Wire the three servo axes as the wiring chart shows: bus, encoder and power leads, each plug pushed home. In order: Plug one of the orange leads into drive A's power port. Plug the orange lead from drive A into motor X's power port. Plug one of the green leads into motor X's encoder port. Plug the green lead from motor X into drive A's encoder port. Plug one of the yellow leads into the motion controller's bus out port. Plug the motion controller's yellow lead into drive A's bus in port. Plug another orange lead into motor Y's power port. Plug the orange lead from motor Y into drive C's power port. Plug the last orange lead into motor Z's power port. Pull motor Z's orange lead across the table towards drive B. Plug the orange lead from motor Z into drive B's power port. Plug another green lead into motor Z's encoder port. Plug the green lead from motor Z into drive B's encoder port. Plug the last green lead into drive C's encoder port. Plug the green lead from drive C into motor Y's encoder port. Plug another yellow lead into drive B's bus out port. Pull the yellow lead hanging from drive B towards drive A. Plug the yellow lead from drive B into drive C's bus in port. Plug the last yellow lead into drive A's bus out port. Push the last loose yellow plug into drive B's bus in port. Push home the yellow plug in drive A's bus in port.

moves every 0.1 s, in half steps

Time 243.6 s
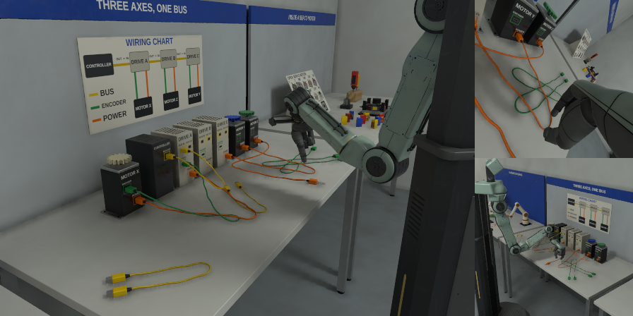C519 R564610582522597496517500599015t520532648i520580650m508552590r487549580e603585493

B445503440
B445503441
B447503443
B452503447
B458502455
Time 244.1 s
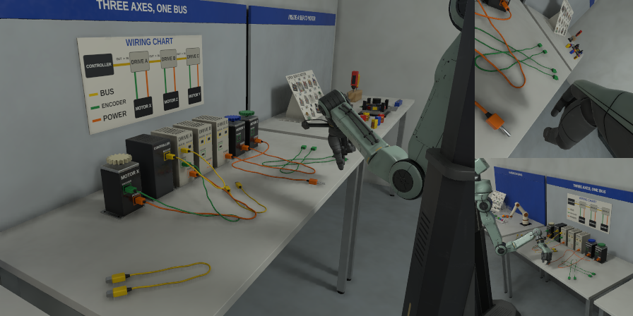C519 R594609561520598491539500592015t520532648i520580650m508552590r487549580e611585466

B466501464
B474501473
B484501483
R497502503 B494500494
hold
